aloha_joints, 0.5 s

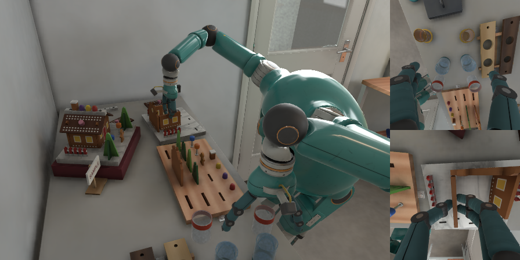R joints 137 77 -106 107 108 -78 126, 506 -239 80, 3 -3 -100, 29 -96 4, 3, tips 0 -11 145, 12 9 146, -12 9 146. L joints 142 118 -93 104 -73 109 13, 377 492 193, 1 0 -100, 100 -7 1, 126, tips 0 75 145, 12 -74 147, -12 -74 147. Torso joints 378. Base. Camera 593 865 652, -16 -85 -51, -99 17 3
[2.477, 2.065, -1.621, 1.824, -1.275, 1.898, 0.230, 1.00, 0.000, 0.075, 0.145, 0.012, -0.074, 0.147, -0.012, -0.074, 0.147, 2.388, 1.341, -1.841, 1.865, 1.878, -1.358, 2.198, 0.02, 0.000, -0.011, 0.145, 0.012, 0.009, 0.146, -0.012, 0.009, 0.146, 0.378, 0.000, 0.000, 0.000]

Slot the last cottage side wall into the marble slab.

[2.477, 2.064, -1.620, 1.824, -1.274, 1.899, 0.232, 1.00, 0.000, 0.075, 0.145, 0.012, -0.074, 0.147, -0.012, -0.074, 0.147, 2.365, 1.362, -1.839, 1.882, 1.864, -1.320, 2.193, 0.00, 0.000, 0.002, 0.139, 0.012, 0.000, 0.142, -0.012, 0.000, 0.142, 0.378, 0.000, 0.000, 0.000]
